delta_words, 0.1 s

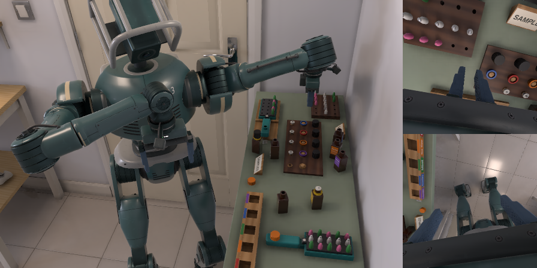R -141 710 799, 0 100 0, -97 0 -23, 110. L 356 873 1288, 0 100 1, -20 1 -98, 19. Base. Camera 952, -5 61 79, 100 7 0

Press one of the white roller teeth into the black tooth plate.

R right 0 L right 46 down 1 away 3 tipaway 0 B500500500
